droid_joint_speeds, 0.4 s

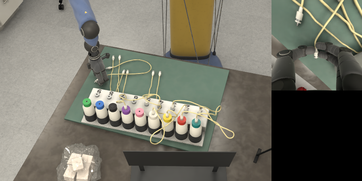R joints 99 53 -120 89 -67 6 87, 793 -500 17, 0 0 -100, 79 61 0, 2, tips 0 -15 158, 15 5 159, -15 14 160. Torso joints 787. Base. Camera 2120 -38 1548, -63 -13 -77, -10 99 -8

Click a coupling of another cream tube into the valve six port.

[0.08, 0.03, 0.04, 0.04, -0.11, 0.03, 0.01, 1.00, 0.000, -0.010, 0.007, 0.000, 0.008, 0.004, 0.000, 0.006, 0.004, 0.000, 0.000, 0.000, 0.000]
